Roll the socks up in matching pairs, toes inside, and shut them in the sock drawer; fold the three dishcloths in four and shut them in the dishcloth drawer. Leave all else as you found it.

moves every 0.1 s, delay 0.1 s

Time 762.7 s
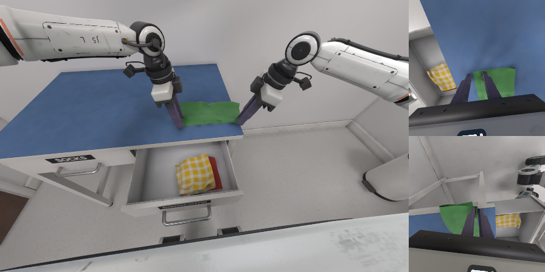C551 R534595338466594506482500402012e615540286 L479595336514599501495500600036e417514284 E493552

hold
L500500500
R500500500500500500497 L500500500500500500496
L500500501
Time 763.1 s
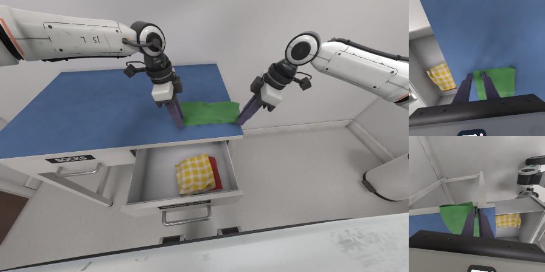C551 R534595338466594506482500402012e615540286 L479595336514599501495500600032e417514284 E493552

R500500500500500500497 L500500502500500500496
L500501503
R500500500500500500497 L500501504500500500496
L500501504
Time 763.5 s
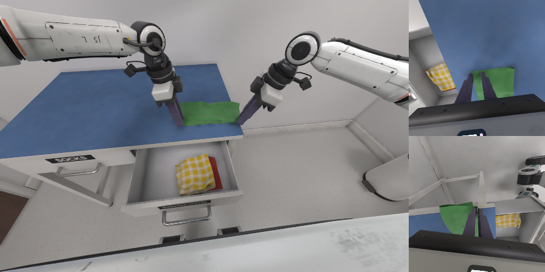C551 R534595338466594506482500402008e615540286 L479595337514599501495500600024e418514284 E493552

R500500500500500500497 L500500503500500500496
L500500502
L500500502500500500496
R500500500500500500505
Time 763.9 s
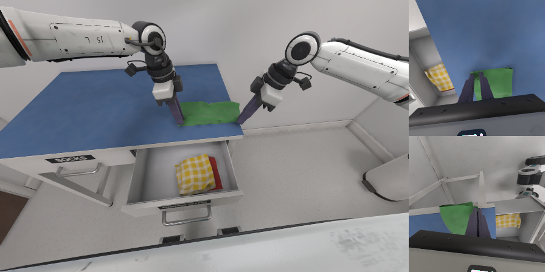C551 R534595338466594506482500402002e615540286 L479596338514599501495500600016e418515285 E493552

L500500500500500500497
hold
L500500500500500500497
hold
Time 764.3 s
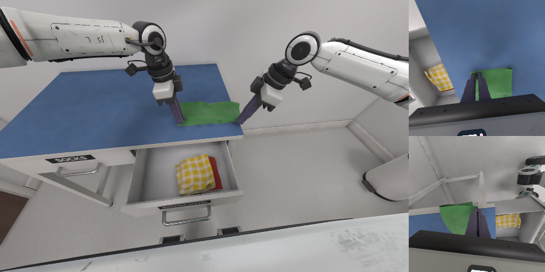C551 R534595338466594506482500402002e615540286 L479596338514599501495500600008e418515285 E493552

L500500500500500500497
hold
hold
L500500500500500500505
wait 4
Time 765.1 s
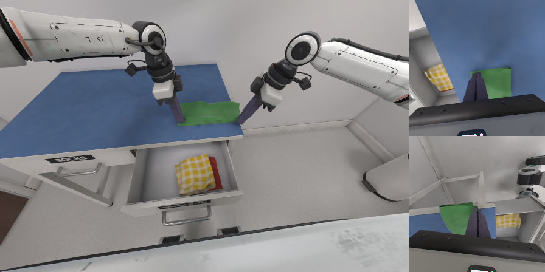C551 R534595338466594506482500402002e615540286 L479596338514599501495500600002e418515285 E493552

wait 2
R500496502501498499500 L500496500
R500491504502496499500 L500491501501500499500
R500487505503496499500 L499487501502499498500
R500486506503495500500 L499486501502498498500
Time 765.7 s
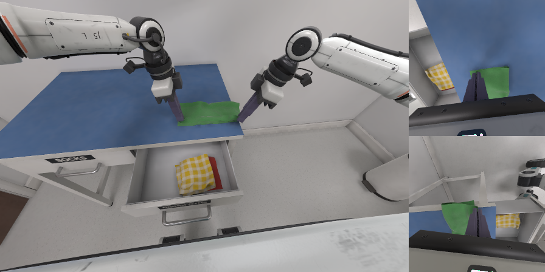C551 R534593339467594507486502401002e614540287 L479593339515599502495499600002e418514284 E493552

R500486507503495500500 L499486501502499498500
R500486507503496499500 L500486502502499498500
R500485507503496499500 L500485502502499498500
R500485507503496499500 L499485502502499498500
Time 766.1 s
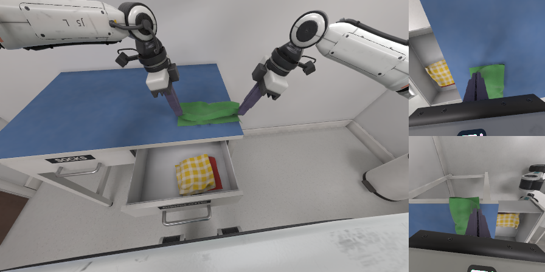C551 R534586342467594509493507401002e613538288 L479586339518598506492496600002e415511282 E493552

R500486508503496500500 L499485503502499498500
R499485509503496500500e496491503 L499486503502499498500e497497498
R499486509502496499500 L499487503501499498500e497495496
R499487508502496499500 L499487503501499498500
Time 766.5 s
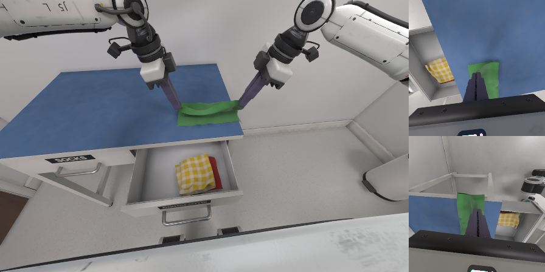C551 R534580345467594511498511401002e611535289 L478581340521597508491493599002e413509280 E493552

R500489506502497500500 L499489503502500499500
R500492505502498500500 L500492502
L500496501
R500499501
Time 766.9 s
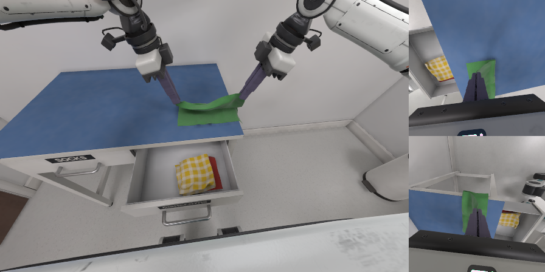C551 R534575348467594512503514401002e609532291 L478575342523597511490491599002e412506279 E493552

L500500500
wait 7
R501501499503499500500 L500501499503499499500
R502502499506498501500 L499502498507499499500
R502503498509498501500 L499502498510500499500
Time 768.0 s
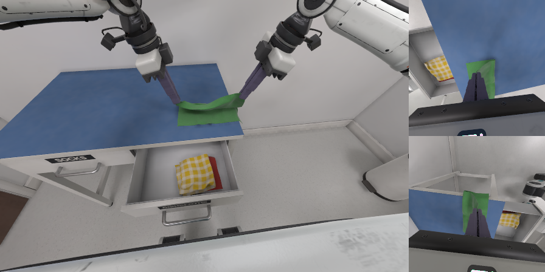C551 R534575348467593513504515401002e610532290 L478576341523597512490490599002e411506278 E493552

R503503497510497501500 L499503497511500498500
R503503498511497501500 L499503496511500498500
R503503498511497501500 L499503496512501498500
R503503497511497501500 L499503497511500499500
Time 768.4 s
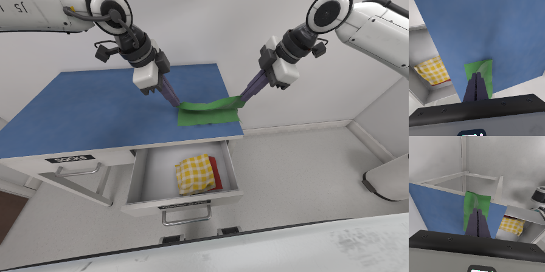C551 R535576347465591524507528404002e616535285 L478577340525593526489476596002e404504273 E493552

R502502498510497501500 L499502497510500499500
R502502499508498501500 L499503497508500499500
R501502499505498501500 L500502498506500499500
R501502499503499500500
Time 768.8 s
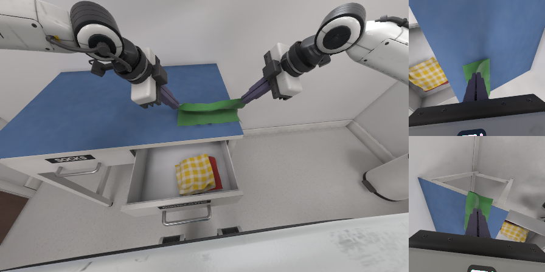C551 R536578346462584538510544411002e622537279 L477578339526587542489459591002e399502269 E493552

L500500500501500500500
R500500500
hold
hold
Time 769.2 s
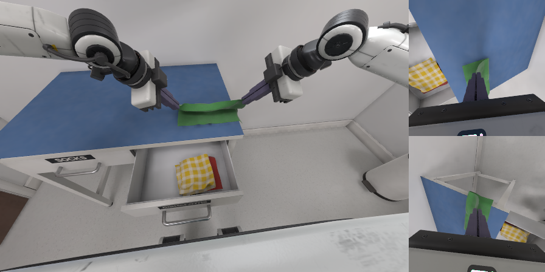C551 R536578346462583540511547412002e623537277 L477578338527585545489457589002e398502268 E493552

R500497500499500500500 L500497500
R500492500498500500500 L499492500498500501500
R500487499498500499500 L499487499496499502500
R500484499497500499500 L500484499495499502500
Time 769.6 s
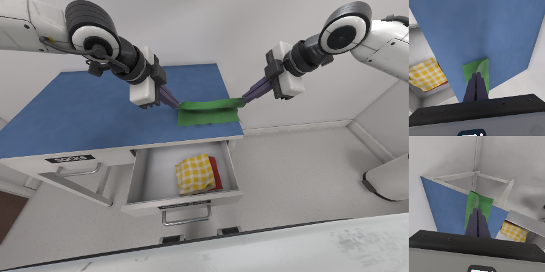C551 R536576346462584538511545411002e622536278 L477576338526586543489458590002e399502268 E493552

R500482499496500500500 L500482499494499502500
R500481499496500499500 L500481499494499502500
R500480499497500499500e494488506 L500481499495499502500
R499480498497500499500 L500480498495499502500
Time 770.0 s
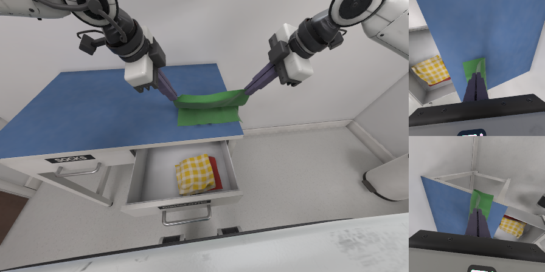C551 R536567345463587533512540409002e620533281 L477568338523591536489466593002e402499269 E493552

R500480497497500499500 L500480497495499502500
R500481497497500500500 L500480496496499501500
R501480496497500500500 L500480495496500501500
R501479494497500499500 L500479494495500502500
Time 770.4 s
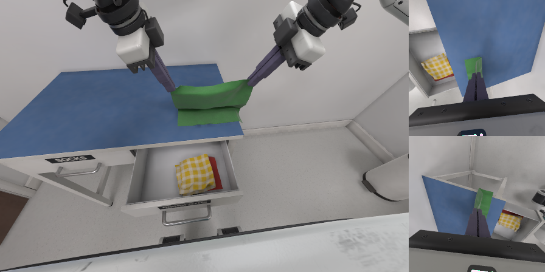C551 R536560344464588530512536407002e617529283 L477560337521593530488472595002e405496269 E493552

R501478493497500499500 L501479494496499502500
R501479492 L501479493497499501500
R500479493498500500500 L500479493497499501500
R500479494498500500500 L500479494
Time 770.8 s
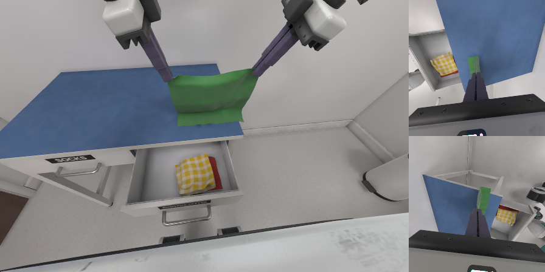C551 R537549341464590526512532406002e615525285 L477549333518595524488478597001e408492268 E493552

R501480495 L501480495499500501500
R500480496 L501480496
R500480496e496488500 L500480496
R500479497 L500479497e505491494
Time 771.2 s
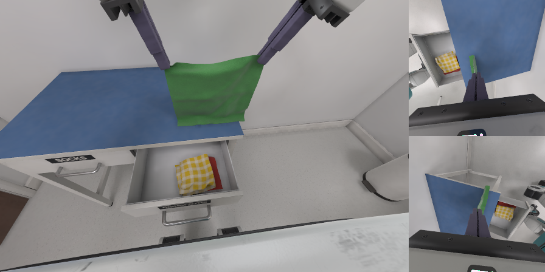C551 R537541339464590525512531406002e613521286 L478541331517596523488479597001e410489267 E493552

R501479497 L501479497
R501481497 L500482497
R500485498 L500485498
R500488499 L500488499
